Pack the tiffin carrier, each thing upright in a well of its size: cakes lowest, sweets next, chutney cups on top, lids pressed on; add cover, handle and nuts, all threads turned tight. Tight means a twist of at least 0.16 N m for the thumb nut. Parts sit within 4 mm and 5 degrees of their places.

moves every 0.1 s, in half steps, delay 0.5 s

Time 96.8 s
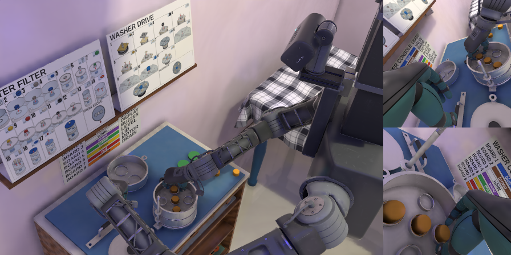C543 R508826508503596528401499515023t515520625i515573626m506543572r490540564e600773552 L466786458500600501493501400026t515474624i521433626m504433625r487432621e525746372

R514434496497496499500
R540428492495488498500t500501500e514484538
R570446485491478495500e535486552
R594478481489470494500e559490555
R605502477486464493500e574494555
R609510475486464493500e578488554
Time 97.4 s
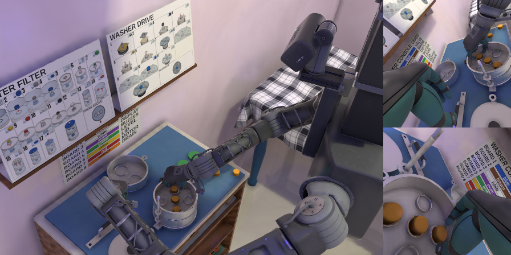C543 R508822508503596528401499515023t515520625i515573626m506543574r490540566e600773552 L466786458500600501493501400026t515474624i521433626m504433625r487432621e525746372

R603510486486464493500e578480556
R594508505484464494500e581462563
R582510534484464494500e584440573
R568508567486466493500
R558506590486466493500
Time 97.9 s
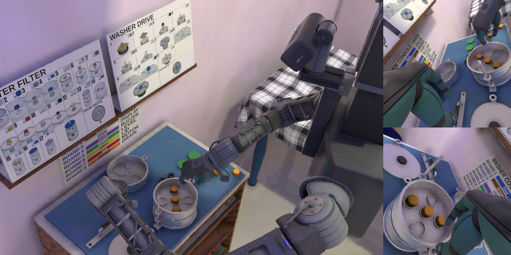C543 R526812504501598520400502495022t515521625i515573626m506543574r490540566e611770564 L466786458500600501493501400026t515474624i521433626m504433625r487432621e525746372

R553506599484464494500
R552506600484466494500
R547506595486468493500
R544504592487468495500
R545506590487468495500
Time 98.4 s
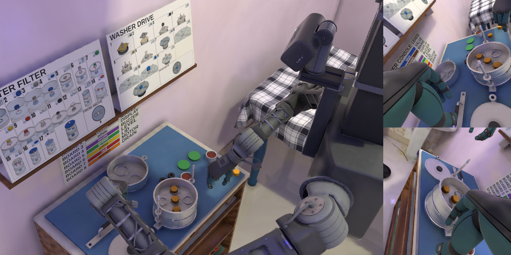C543 R549814508502600508407505463022t515521625i515573626m506543574r490540566e632758581 L466786458500600501493501400026t515474624i521433626m504433625r487432621e525746372

R543514586487470495500
R536540569488474497500
R526566550490480498500
R515576524495488498500
R506564508
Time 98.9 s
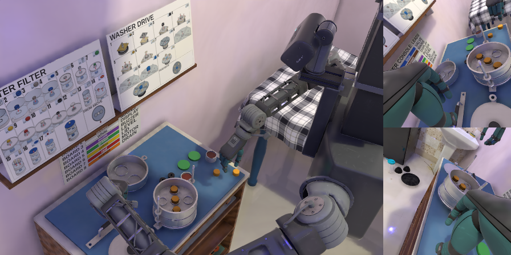C543 R563816532506600497423503436022t515521625i515573626m506543574r490540566e649733592 L466786458500600501493501400026t515474624i521433626m504433625r487432621e525746372

R502538499
hold
hold
hold
hold
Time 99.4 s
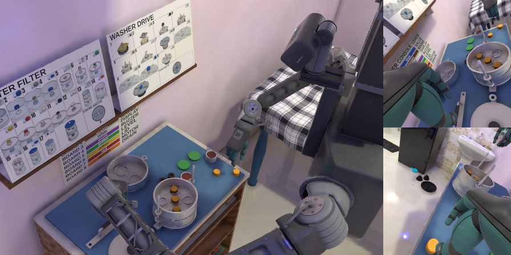C543 R572827548510599490437499422022t515521625i515573626m506543574r490540566e652731592 L466786458500600501493501400026t515474624i521433626m504433625r487432621e525746372

R500502500
R500518500
R499536498
R499544498
R500540500
R501526502
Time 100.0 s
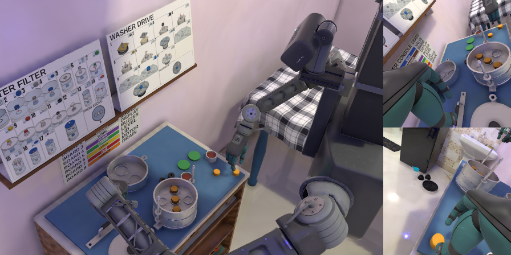C543 R572832548511599490437499422022t515521625i515573626m506543574r490540566e651734592 L466786458499600501493501400026t515474624i521433626m504433625r487432621e525746372

R500510500
hold
hold
hold
Rt500506500i500494500
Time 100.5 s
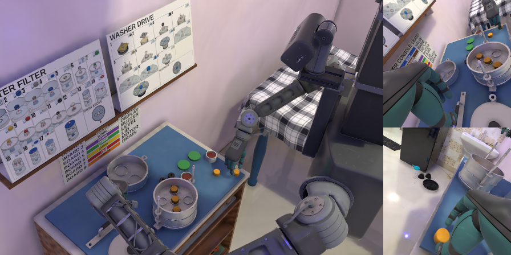C543 R572840548511599490438499422022t515521625i515573626m506543574r490540566e649739590 L466786458499600501493501400026t515474624i521433626m504433625r487432621e525746372

hold
Rt500506500i500494500
Rt500506500i500494500
Rt500505500i500494500
Rt500503499i500496499
Rt501506498i501493498m500500498r500500498
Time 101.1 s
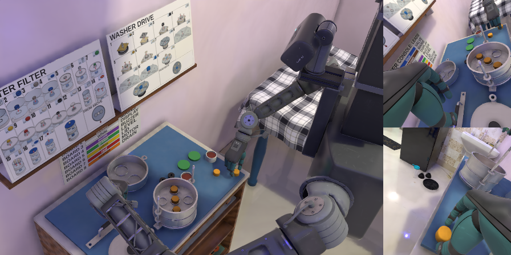C543 R572841548511599490437499422018t515524625i515570626m506543574r490540566e648740590 L466786458500600501493501400026t515474624i521433626m504433625r487432621e525746372

Rm500500497r500500497
R498498496t501509498i501492498m500500497
R494482481500494500500m500500497r500500497
R490464461500488500500
R481456434500482500500t500508498m500500497r500501497e475500502
R475458411500476500500e460514498
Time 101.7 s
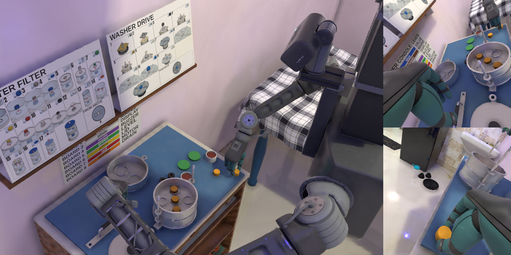C543 R572841548511599490437499422012t515527625i515565626m506544573r490540565e648740590 L466786458500600501493501400026t515474624i521433626m504433625r487432621e525746372

R469460398500472500500e451528493
R471462397500472500500m500500498r500501499e444534487
R470462400500472500500e436534484
R466460401498470501500
R453458411498470501500
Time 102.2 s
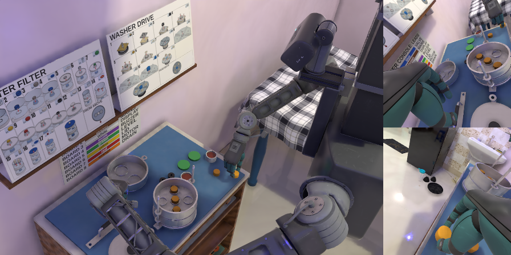C543 R569834538511599491445499416012t515528625i515565626m507544568r490541560e646739590 L466786458500600501493501400026t515474624i521433626m504433625r487432621e525746372

R440456426499470498500
R420454450500470500500
R405454467500470500500
R399454478500472500500
R399456478500472500500
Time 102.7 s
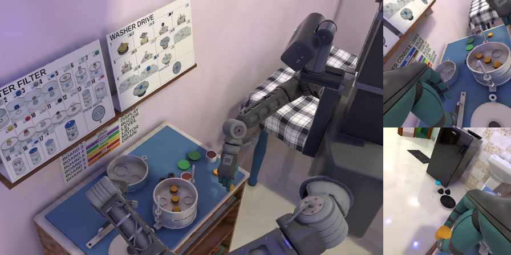C543 R560824512513599494469498405012t515528624i515565626m507544566r490542559e631747587 L466786458499600501493501400026t515474624i521433626m504433625r487432621e525746372

R402464479500472500500e396486440
R409478480500474500500
R435506486500482500500
R468532492
R493532499501498502500
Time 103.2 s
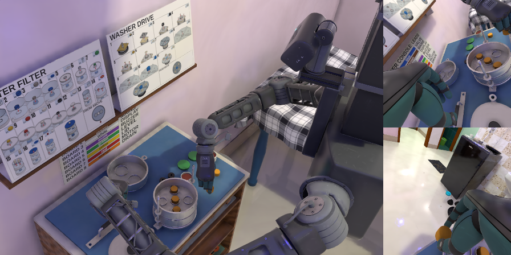C543 R538813501514599498494499400012t515528624i515565626m507544566r490542559e606753577 L466786458499600501493501400026t515474624i521433626m504433625r487432621e525746372

hold
hold
R500500500500500500500
hold
R500504500
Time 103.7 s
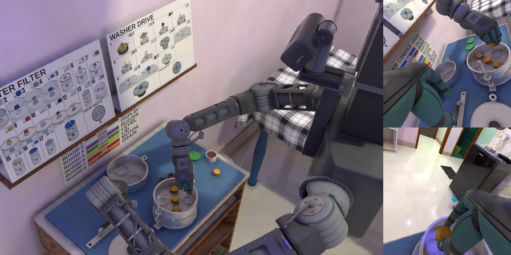C543 R522813498515599500510498401012t515528624i515565626m507544566r490542559e586752563 L466786458499600501493501400026t515474624i521433626m504433625r487432621e525746372

R499518503
R498534501
R500546500
R500546500
R500540500
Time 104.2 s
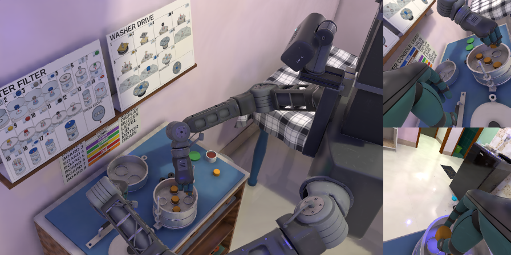C543 R522814498515599500511498401012t515528624i515565626m507544566r490542559e586752562 L466786458500600501493501400026t515474624i521433626m504433625r487432621e525746372

R500532500
R500518500
R500506500
hold
hold
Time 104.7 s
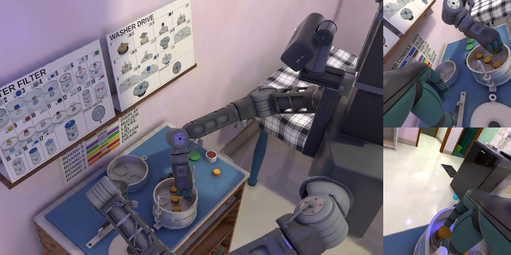C543 R522823498515599500511498401012t515528624i515565626m507544566r490542559e586755560 L466786458500600501493501400026t515474624i521433626m504433625r487432621e525746372

Rt501506499i501494499
Rt500502500i500498500
Rt500499500i500501500
Rt500497500i500503500
Rt500495500i500505500
Rt500493500i500508500m500499503r500499503
Rt500496500i500505500m500500506r500499505
Rm500500506r500499505
Rm500500505r500499504
Ri500499500
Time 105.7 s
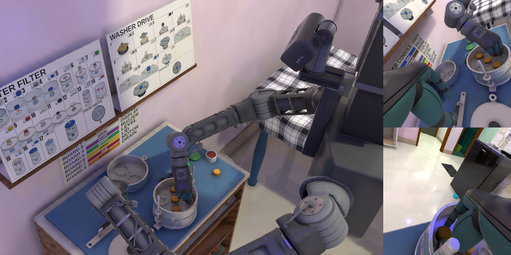C543 R522826498515599500511498401014t515526625i515567626m507544566r490542559e586757558 L466786458500600501493501400026t515474624i521433626m504433625r487432621e525746372

hold
Rr500500501
R500496500
R500472500
R504446498500502500500e502478525
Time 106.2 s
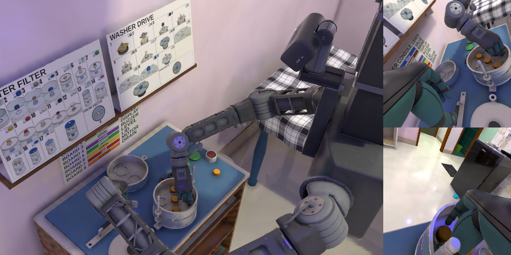C543 R522826498515599500511498401023t515521625i515574626m507543573r490541564e587757558 L466786458500600501493501400026t515474624i521433626m504433625r487432621e525746372

R519428489501506502500e513474540
R540428487502510504500
R559452512500518504500
R569480549501526506500
R563498582501530506500
R552500595501528506500
